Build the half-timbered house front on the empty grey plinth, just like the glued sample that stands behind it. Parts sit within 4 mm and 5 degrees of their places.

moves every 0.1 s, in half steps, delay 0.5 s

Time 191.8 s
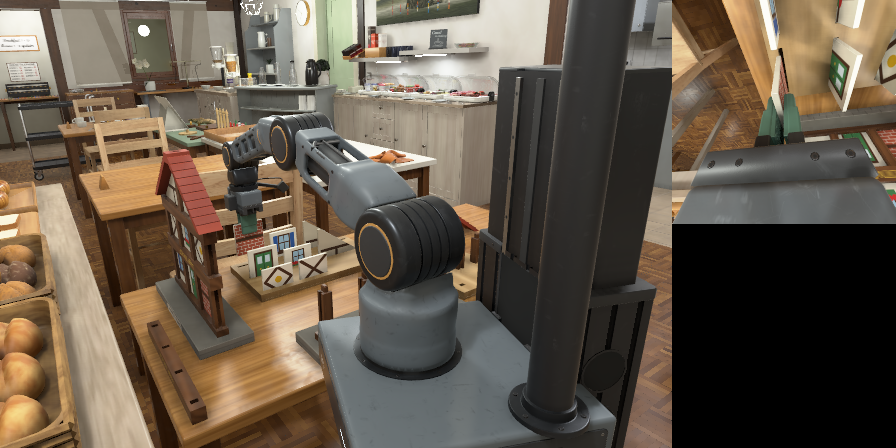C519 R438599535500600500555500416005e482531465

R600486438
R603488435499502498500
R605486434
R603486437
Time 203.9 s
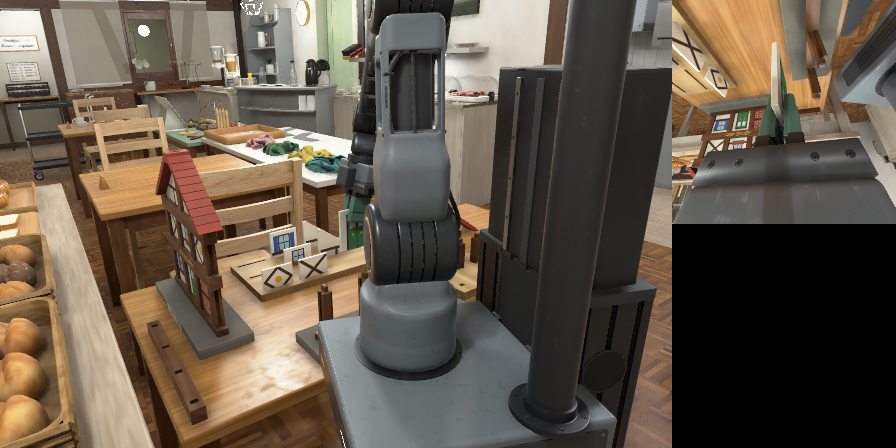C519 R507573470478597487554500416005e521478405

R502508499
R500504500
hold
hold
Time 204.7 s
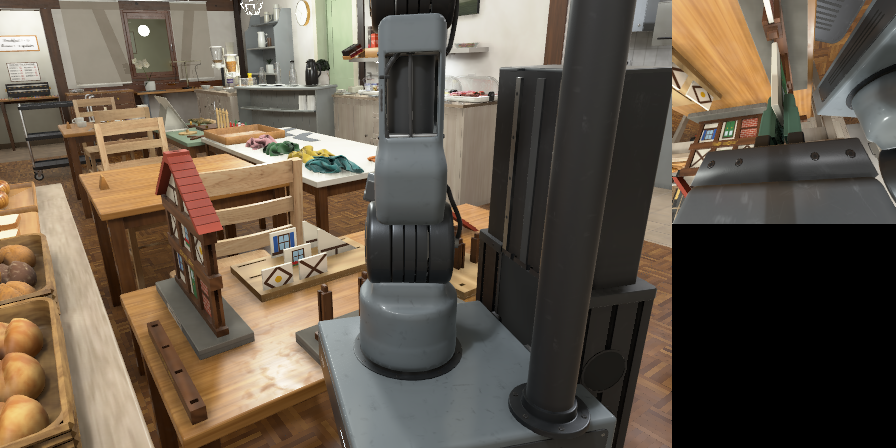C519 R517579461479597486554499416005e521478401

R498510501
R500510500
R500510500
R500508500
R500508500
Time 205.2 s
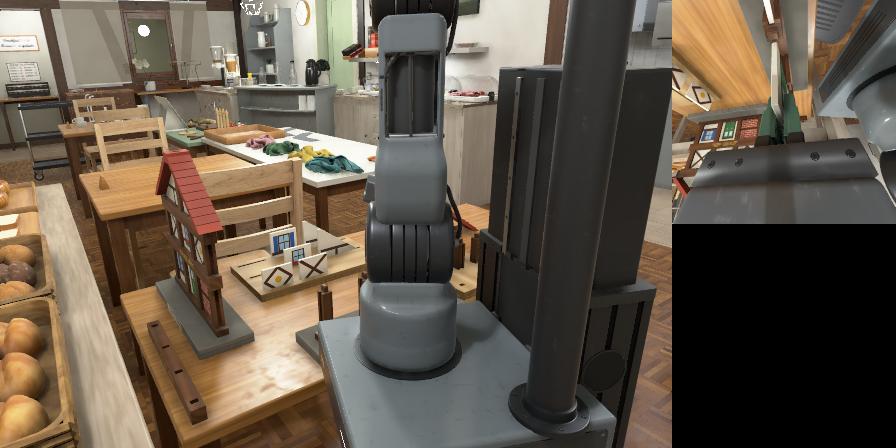C519 R517580461479597486554500416005e521478402

R500510500
R500510500
R500508500
hold
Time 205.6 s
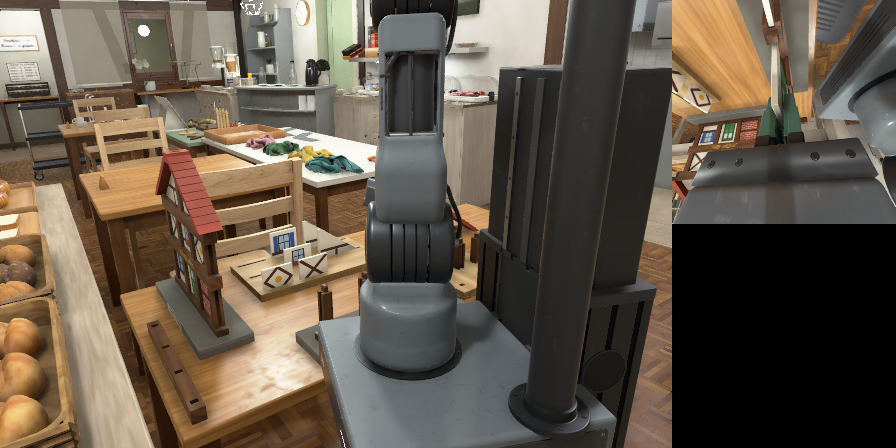C519 R517582461479597486554499416005e522478403

hold
hold
R500518500
R500538500
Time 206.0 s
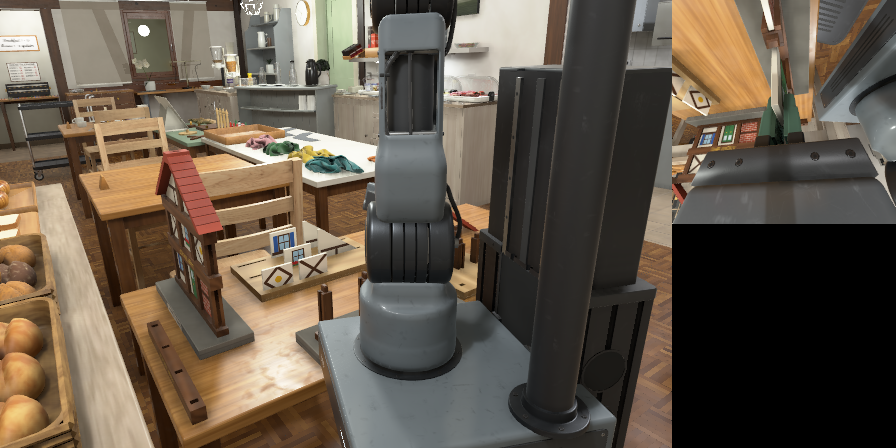C519 R517584461479597486554499416005e522478405

R500550500
R500552500
R500550500
R500548500
R500538500
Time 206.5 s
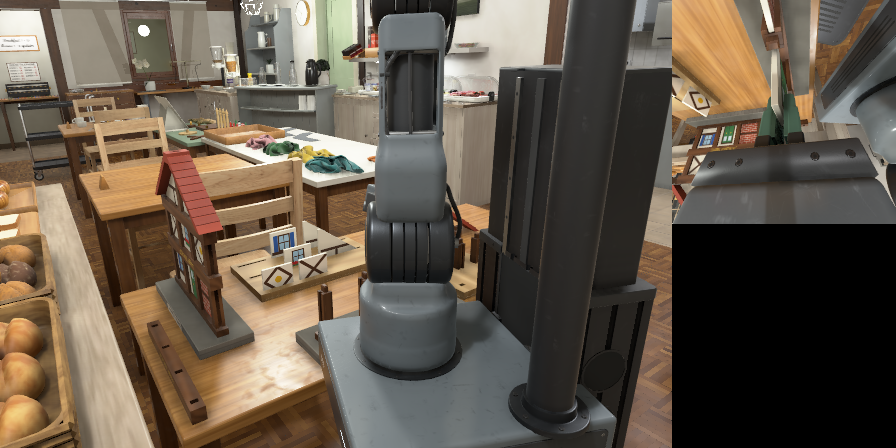C519 R517585461479597486554499416005e522479407

R500528500
R500516500
R500508500500502500517
R500504500
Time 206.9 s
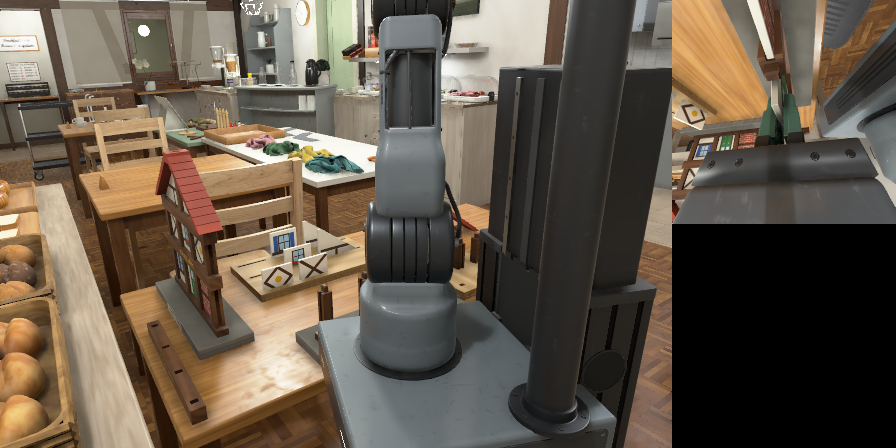C519 R517597461479597485554499416005e523480417

R500500500500500500500
hold
hold
hold
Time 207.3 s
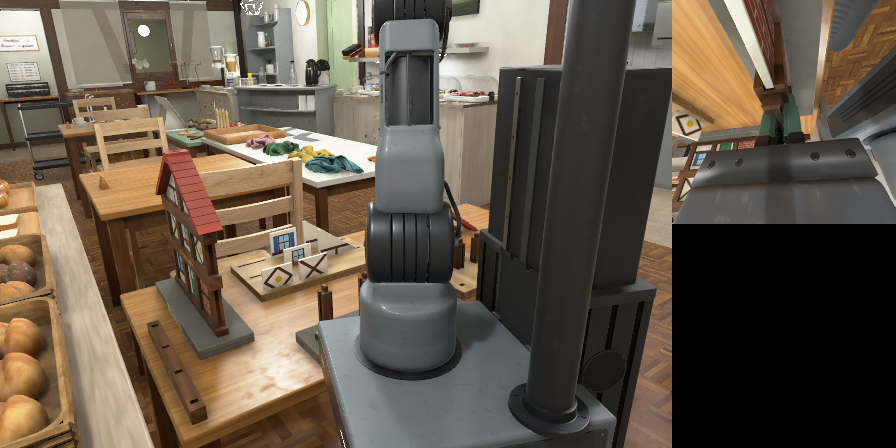C519 R517603461479597486554499416005e524482424

hold
hold
R500496500
R500482500e501482502
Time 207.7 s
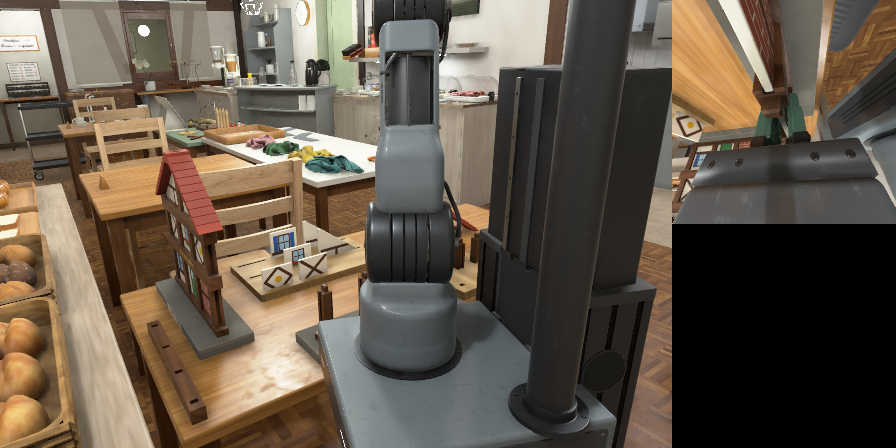C519 R517603461479597486553499415017e524482425

R500466500e501464504
R501454502e500456500
R500452500e500456494
R500458500e499458498
R500472500e501466510
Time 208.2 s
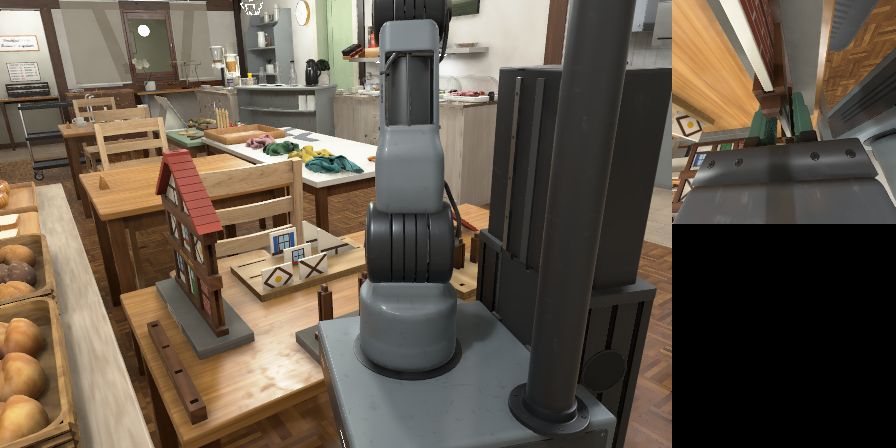C519 R517603461479597486553499415022e524482424

Re501482508
hold
R499498498
hold
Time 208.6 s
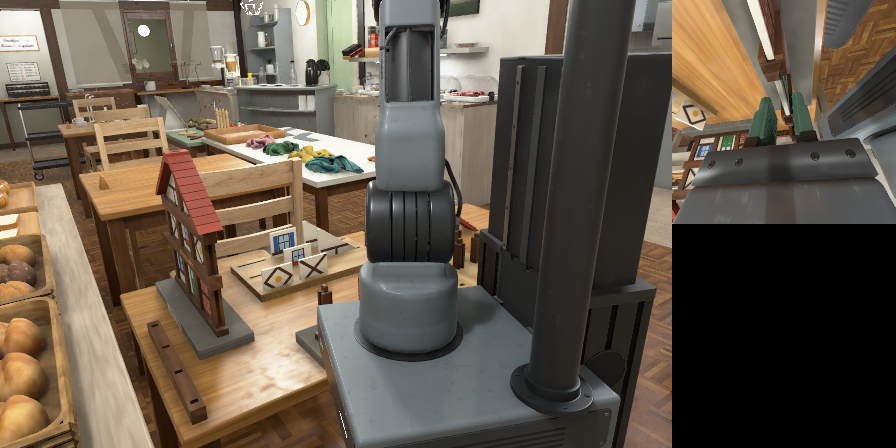C519 R517594461479597486553499415022e524473424

hold
R500484500
R500466500
R500454500
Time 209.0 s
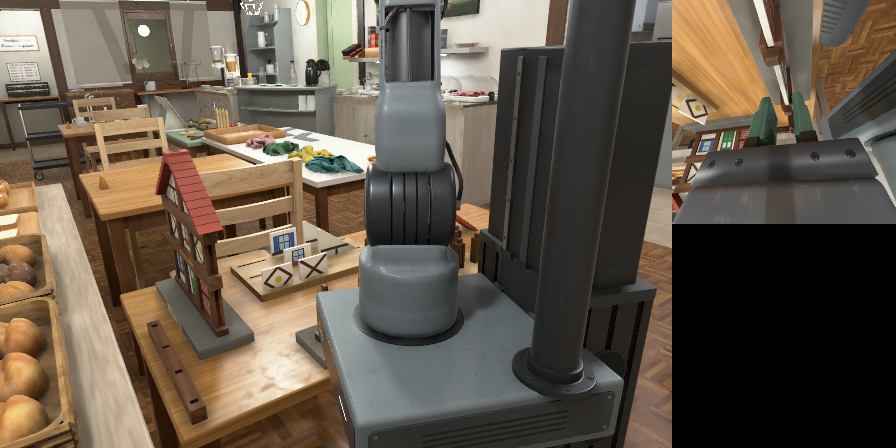C519 R517591461479597486553499415022e524469425

R500454500
R500470500
hold
hold
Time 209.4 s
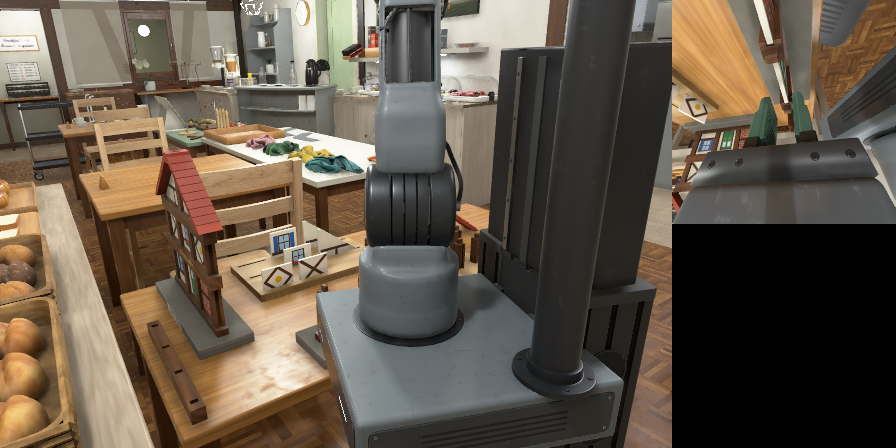C519 R517589461479597486553499415022e523468423

R500500500
hold
B493500500
B480500500
